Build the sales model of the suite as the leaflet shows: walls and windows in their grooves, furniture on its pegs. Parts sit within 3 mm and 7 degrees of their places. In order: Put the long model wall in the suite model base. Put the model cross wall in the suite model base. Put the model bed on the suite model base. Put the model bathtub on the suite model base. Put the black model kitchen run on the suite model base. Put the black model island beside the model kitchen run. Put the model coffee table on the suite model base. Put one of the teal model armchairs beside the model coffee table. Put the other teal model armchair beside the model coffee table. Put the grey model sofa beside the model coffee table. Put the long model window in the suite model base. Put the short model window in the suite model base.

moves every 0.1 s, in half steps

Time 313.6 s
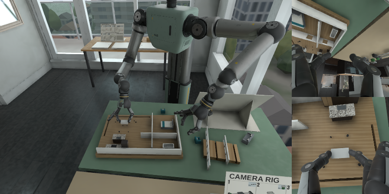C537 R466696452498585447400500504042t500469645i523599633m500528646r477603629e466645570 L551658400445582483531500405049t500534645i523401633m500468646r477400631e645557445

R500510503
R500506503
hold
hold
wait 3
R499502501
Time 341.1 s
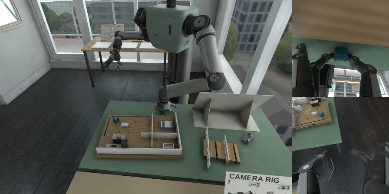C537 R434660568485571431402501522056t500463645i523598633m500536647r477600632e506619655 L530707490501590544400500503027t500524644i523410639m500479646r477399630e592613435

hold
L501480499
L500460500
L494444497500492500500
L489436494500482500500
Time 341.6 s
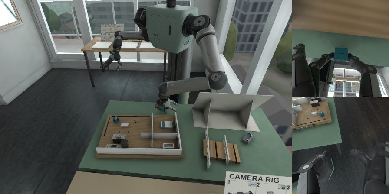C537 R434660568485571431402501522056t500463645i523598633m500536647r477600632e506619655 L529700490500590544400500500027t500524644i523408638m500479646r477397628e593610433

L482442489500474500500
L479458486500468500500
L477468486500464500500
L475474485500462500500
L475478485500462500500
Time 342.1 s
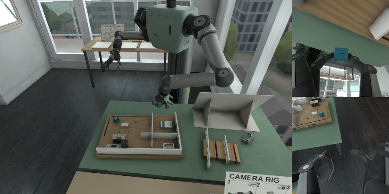C537 R434660568485571431402501522056t500463645i523598633m500536647r477600632e506619655 L523688486487590541405500470027t500524644i523408638m500479646r477397628e599605432

L477482486500464500500
L474484486500464500500
L477486486500464500500
L477488486499464501500
L477488486499464501500
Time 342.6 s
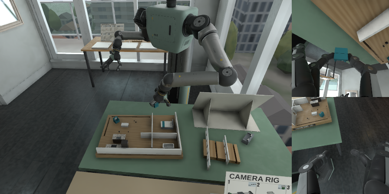C537 R434660568485571431402501522056t500463645i523598633m500536647r477600632e506619655 L516684482475590536418500442027t500524644i523408638m500479646r477397628e603605432

L477490486500464500500
L475490487500464500500e499498499
L475492487499464501500
L475492487499464501500
L475494487500464500500
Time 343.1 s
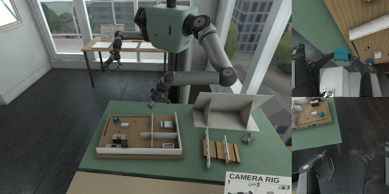C537 R434660568485571431402501522056t500463645i523598633m500536647r477600632e506619655 L509682478464590525443500418027t500524644i523408638m500479646r477397628e603605432

L477494486499464501500
L477494486499464501500
L475496487500464500500
L475496487499464499500
L475496487497464500500
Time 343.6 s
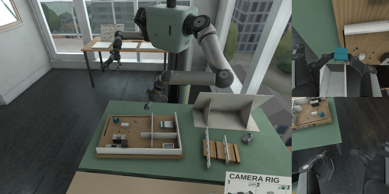C537 R434660568485571431402501522056t500463645i523598633m500536647r477600632e506619655 L501681473458590510478500402027t500524644i523408638m500479646r477397628e599609433

L475498487499464501500
L476500489500464500500
L475500487500464500500
L475498487497464500500
L475500487497464500500
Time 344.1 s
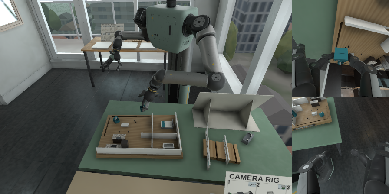C537 R434660568485571431402501522056t500463645i523598633m500536647r477600632e506619655 L493680469457590495513500401027t500524644i523408638m500479646r477397628e590613435

L474502486499464501500
L475504487500464500500e450510507
L475504487499464499500
L475506487497464500500
L475508487499464501500
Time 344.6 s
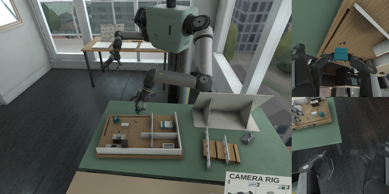C537 R434660568485571431402501522056t500463645i523598633m500536647r477600632e506619655 L486682465460590481543500410027t500524644i523408638m500479646r477397628e577617438

L478512488500466500500e444504513
L478516488500468500500e443494508
L484522488497474500500e458498511
L490526492499482499500
L499528499
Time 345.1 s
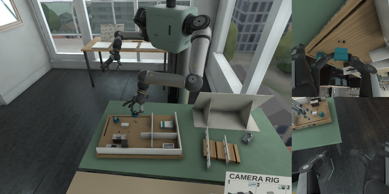C537 R433660568485571431402501522056t500463645i523598633m500536647r477600632e506618655 L480688462468590470568500426027t500524644i523408638m500479646r477397628e565618441

L503526500
L504520499
L503514500500500503500
L503508500
L503504500
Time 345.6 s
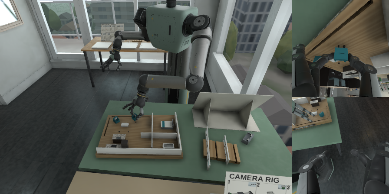C537 R434660568485571431402501522056t500463645i523598633m500536647r477600632e506618655 L480693462468590470568500427027t500524644i523408638m500479646r477397628e567619442

L501502501500500500500
L504500502
hold
hold
hold
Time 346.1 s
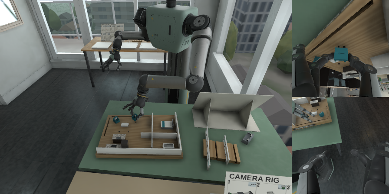C537 R434660568485571431402501522056t500463645i523598633m500536647r477600632e506618655 L480693462468590470568500427027t500524644i523408638m500479646r477397628e567619442

L501502499501500501500
L502506496501502504500
L502506493501504504500
L503506494
L504508499
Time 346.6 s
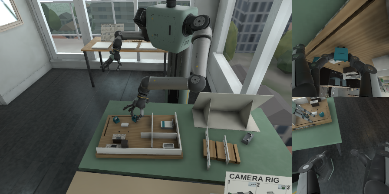C537 R434660568485571431402501522056t500463645i523598633m500536647r477600632e506618655 L479695461466589471567502426027t500524644i523408638m500479646r477397628e569618440

L503510500
L501510501
L503510500
L503510500
L503508500
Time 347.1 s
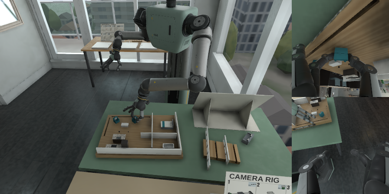C537 R434660568485571431402501522056t500463645i523598633m500536647r477600632e506618655 L479698461466590471567502426027t500524644i523408638m500479646r477397628e570619441

L503508500
L503506500
L503504500
hold
hold
Lt500488496i500495496m500517494
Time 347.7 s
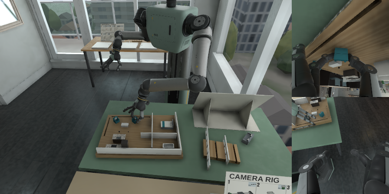C537 R434660568485571431402501522056t500463645i523598633m500536647r477600632e506618655 L479699461465589471567502426027t500524644i523408637m500480646r477397628e570619441

Lt500497499i500499499m500505499
Lt500501500i500501501m500499500
hold
Lt500501500
Lt500501500m500499500
Lt500503500m500497500
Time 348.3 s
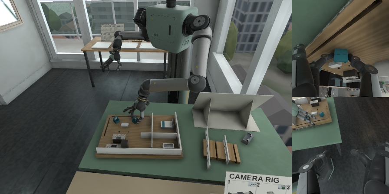C537 R433660568485571431402501522056t500463645i523598633m500536647r477600632e506619655 L479700461466590472567502426032t500526645i523408638m500477646r477397628e570619441

Lt500508500i500496497m500491500
Li500494495m500492500
L503498500t500505500i500494495m500495500r500500501
Lt500501500i500493494
hold
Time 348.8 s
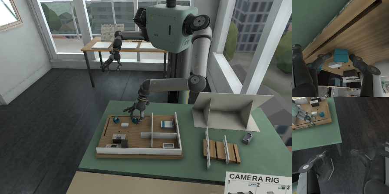C537 R434660568485571431402501522056t500463645i523598633m500536647r477600632e506618655 L479700461466589472567502426046t500533645i523403634m500469647r477396628e570619441

hold
Li500498498
hold
L503498500
L503494500
L503488500
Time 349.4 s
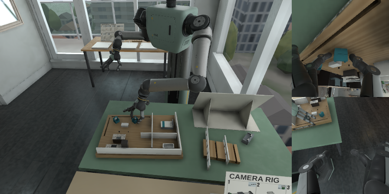C537 R434660568485571431402501522056t500463645i523598633m500536647r477600632e506618655 L479699461466589472567502426046t500533645i523398629m500469647r477397629e570619441

L501480501
L501476501
L501476501
L503484500
hold
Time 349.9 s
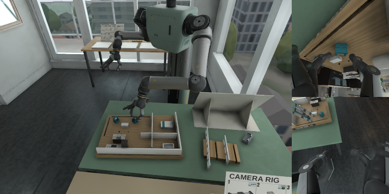C537 R434660568485571431402501522056t500463645i523598633m500536647r477600632e506618655 L479694461465589472567502426046t500533645i523398629m500469647r477397629e570618441

hold
L501496499t500501500m500499500
L504482499t500504500m500496500
L510464496t500508500m500492500
L530452486501500499500t500510500m500490500
L551448473504498496500t500512500m500488500e523464469
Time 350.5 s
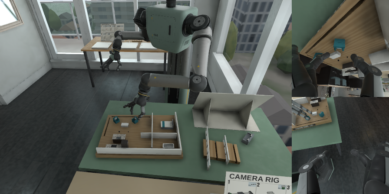C537 R433660568485571431402501522056t500463645i523598633m500536647r477600632e506618655 L482688459466590472567502426058t500538645i523398629m500463647r477397629e572617439

L573452464507498493500t500512500m500488500e531434451
L587460459508496490500t500513500m500488500e544416444
L596468457508494490500t500513500m500488500e556408449
L597474461508494490500t500513500m500488500e568422462
L601478463509492489500t500511500m500490500e580444479
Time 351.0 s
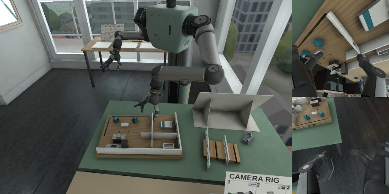C537 R434660568485571431402501522056t500463645i523598633m500536647r477600632e506619655 L505678449473593476570502428093t500556645i523398629m500445647r477397629e586597426

L602482464510490491500e591458493
L601484466509488492500
L602486467509486492500
L602490470510484491500
L601492471510482491500
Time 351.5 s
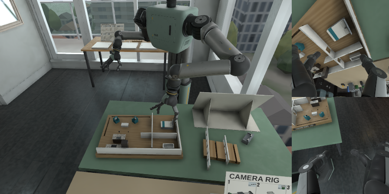C537 R434660568485571431402501522056t500463645i523598633m500536647r477600632e506619655 L530674440482597482577502436105t500562645i523398629m500439647r477397629e612586427

L602492473509482492500
L603492474509480492500
L605494476510476493500
L606496477510476493500
L604498478510474493500
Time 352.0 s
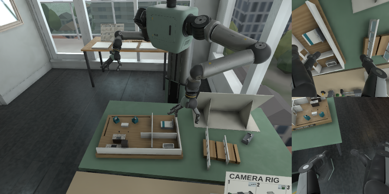C537 R434660568485571431402501522056t500463645i523598633m500536647r477600632e506619655 L562673432493599489589502454106t500563645i523398629m500439647r477397629e635575437

L603498480510474493500
L606500480512470495500
L606502483510468496500
L607504487510468496500
L605504488511466498500
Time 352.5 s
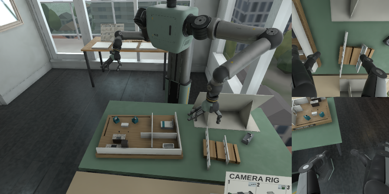C537 R434660568485571431402500522056t500463645i523598633m500536647r477600632e506619655 L590674426499600499598501481106t500563645i523398629m500439647r477397629e650564450

L603504488511466498500
L601506490511464498500
L597508491510464499500
L592508492508464500500e517488528
L591510496508466500500
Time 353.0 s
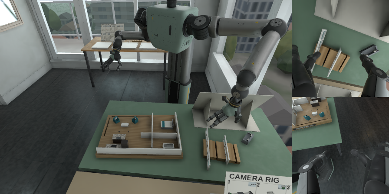C537 R434660568485571431402500522056t500463645i523598633m500536647r477600632e506619655 L615676424498600509599501512106t500563645i523398629m500439647r477397629e657557459

L589512498508466500500
L589514500508464500500
L582516499508464503500
L582520501507464505500
L581524503506466503500
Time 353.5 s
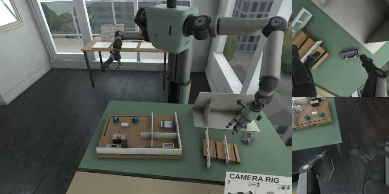C537 R434660568485571431402500522056t500463645i523598633m500536647r477600632e505619655 L639680422492598516590500544106t500563645i523398629m500439647r477397629e659556462

L576530504506466503500
L566536505506468503500
L547540504504478502500
L528542504500488500500
L511532503
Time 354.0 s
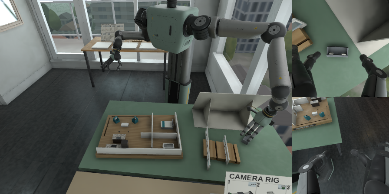C537 R434660568485571431402500522056t500463645i523598633m500536647r477600632e505619656 L656691423484597519574500567106t500563645i523398629m500439647r477397629e656561457

L501522501500498500500
L499516501
L499510501
L500506503
hold
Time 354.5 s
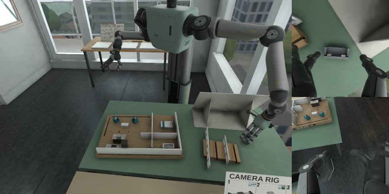C537 R434660568485571431402500522056t500463645i523598633m500536647r477600632e505619655 L657697423483597518573500568106t500563645i523398629m500439647r477397629e655564455

L499500501
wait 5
L497498503
hold
hold
hold
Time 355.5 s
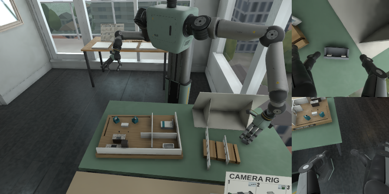C537 R434660568485571431402500522056t500463645i523598633m500536647r477600632e505619655 L656697423483597518573500568106t500563645i523398629m500439647r477397629e655564455

L493500493499500499500t500494500m500503500
L491506484m500504500
L492520485m500504500
L495532491500498500500t500501500m500501500
L496536496t500497501i500501501m500507501r500501501
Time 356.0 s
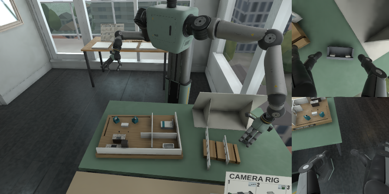C537 R434660568485571431402500522056t500463645i523598633m500536647r477600632e505619655 L655700420484597518573500568097t500558645i523398629m500443647r477397629e652568452

L499532501t500502500i500499500m500501500r500500499
L500522503t500499500
L500514503t500494500i500502502m500509500r500501501
L500506503t500499500i500501500m500500499r500498498
Lt500496500m500505500
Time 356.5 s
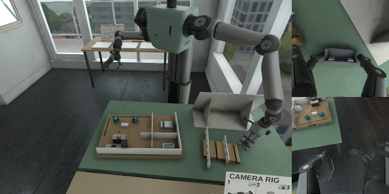C537 R434660568485571431402500522056t500463645i523598633m500536647r477600632e505619655 L655708420484597518573500569088t500555645i523399631m500450647r477400632e649572449

Lt500501500i500498498m500496500r500497497
Li500498498m500497500r500496496
Lt500500499i500496497m500501500r500497497
Lt500496500m500506500
Lt500492500m500510500
Lt500490500m500509500
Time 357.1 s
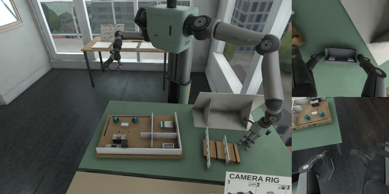C537 R434660568485571431402500522056t500463645i523598633m500536647r477600632e505619655 L655708420484597518572500569084t500553645i523398630m500452647r477401632e649572449

Lt500491500m500504500
Lt500497500i500501501m500508499r500497497
Lt500492500i500505504m500519498r500501500
Lt500486500i500506505m500529496r500503503
Li500506505m500526497r500505504
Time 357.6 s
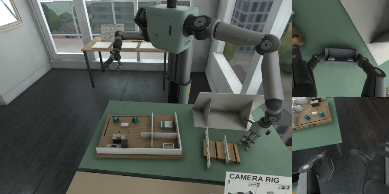C537 R434660568485571431402500522056t500463645i523598633m500536647r477600632e505619655 L655708420484597518572500569079t500551645i523401632m500455646r477404635e649572449

Lt500480499i500506505m500528496r500504503
Li500506505r500505503
Li500507505r500504503
Lr500504502
L499496501r500505503
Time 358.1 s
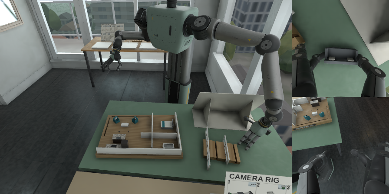C537 R434660568485571431402500522056t500463645i523598633m500536647r477600632e505619655 L655708420484597518572500569078t500551645i523409639m500455646r477410639e649572449

L499480501i500503502r500503502
L497462503i500504502r500504502
L487444504500502500500
L470430506
L444430507500506500500i500503502r500503501
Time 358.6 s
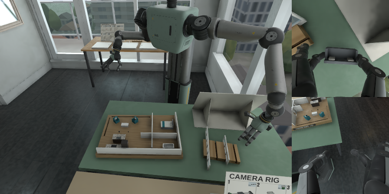C537 R434660568485571431402500522056t500463645i523598633m500536647r477600632e505619655 L652696420484597517573500568078t500551645i523415642m500455647r477417643e654564455

L422438506500510500500i500504502r500504502e524474532
L409450507501510501500
L403462506501510501500i500501500r500504502
L402468508503510500500i500502501
L398470506503512500500
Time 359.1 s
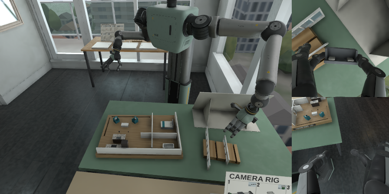C537 R434660568485571431402500522056t500463645i523598633m500536647r477600632e506619655 L628683422486597519580500561078t500551645i523419644m500455647r477421645e657560459

L399476508500512500500
L395478509500512500500
L395482509501512501500
L395484509501512501500
L396484507501512501500
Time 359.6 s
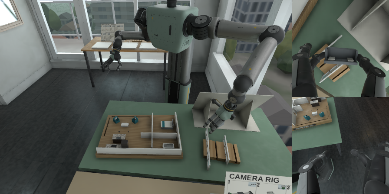C537 R434660568485571431402500522056t500463645i523598633m500536647r477600632e506619655 L600677425488597521586500551078t500551645i523420645m500455647r477422645e652564452

L396486507500512500500
L395488509500512500500
L395490509501512501500
L395490509501512501500
L393492510500512500500
